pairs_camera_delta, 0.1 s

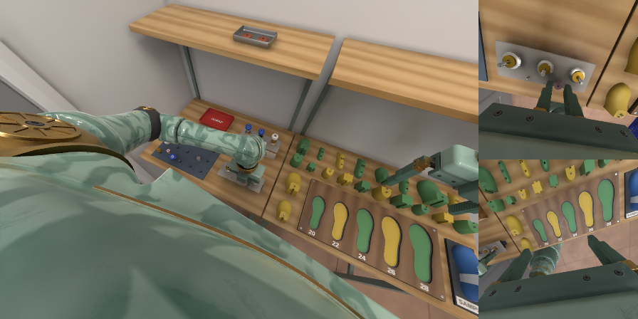R 402 75 348, 0 51 86, 84 46 -27, 110. L 25 80 611, 0 51 86, 90 38 -23, 22. Base. Head 32 59. Camera 630, 0 -51 -86

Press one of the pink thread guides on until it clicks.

R: position x=+0 y=+0 z=+0 | L: position x=+0 y=+0 z=+0 rotation rx=+0.1 ry=+0.1 rz=+0.0 | base forward=+0 left=+0 turn_left=+0.0
